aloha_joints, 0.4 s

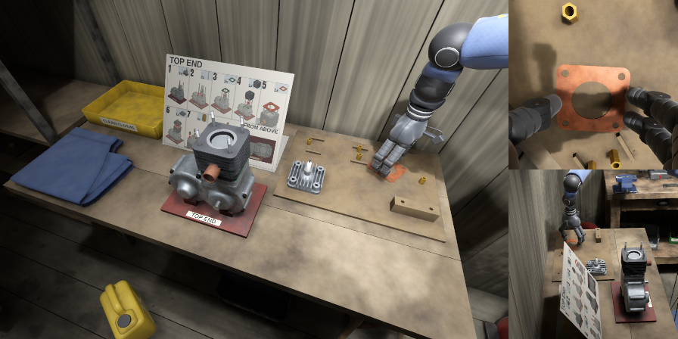R joints 114 40 -127 104 -66 13 11, 763 -288 38, -1 0 -100, -76 65 0, 73, tips 0 -48 177, 15 47 178, -15 47 178. Torso joints 611. Base. Camera 135 11 606, 66 15 -74, 21 -98 -1
[1.997, 0.704, -2.215, 1.823, -1.151, 0.223, 0.192, 0.48, 0.000, -0.048, 0.177, 0.015, 0.047, 0.178, -0.015, 0.047, 0.178, 0.611, 0.000, 0.000, 0.000]

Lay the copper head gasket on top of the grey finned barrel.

[1.960, 0.717, -2.178, 1.819, -1.171, 0.196, 0.183, 0.47, 0.000, -0.046, 0.174, 0.015, 0.045, 0.175, -0.015, 0.045, 0.175, 0.611, 0.000, 0.000, 0.000]
